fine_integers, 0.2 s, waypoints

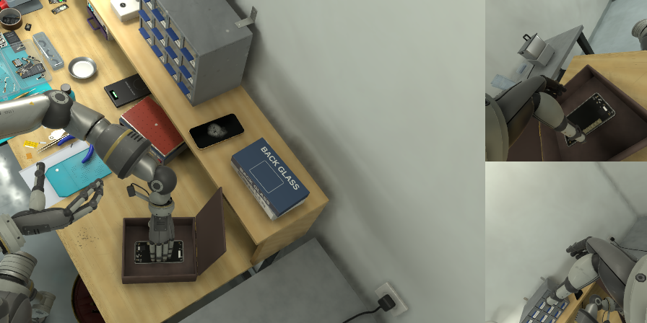R 468 141 636, 5 100 0, 100 -5 -3, 81, tips 13 -10 103, 18 89 104, 3 90 105, -11 90 102, -24 88 86. L 591 261 86, 0 0 -100, -26 97 0, 81, tips 12 8 104, 18 -86 105, 3 -86 105, -10 -87 102, -23 -85 88. Camera 705 -232 1466, 4 50 -86, 97 19 16
46815,14110,63552,-12607,-11626,-12181,8060,1254,-1035,10329,1775,8899,10427,331,8962,10528,-1055,8990,10218,-2366,8785,8576,59115,26121,8632,-4048,31152,-10,8060,1237,810,10393,1766,-8615,10491,338,-8619,10515,-1042,-8705,10218,-2313,-8459,8758

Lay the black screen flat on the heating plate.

46855,14110,63532,-12607,-11625,-12176,8060,1252,-1034,10330,1776,8898,10428,330,8961,10529,-1056,8989,10218,-2366,8784,8577,59750,26334,6032,-4185,31134,-10,8060,1228,816,10437,1771,-8696,10529,334,-8658,10521,-1046,-8700,10218,-2338,-8619,8727
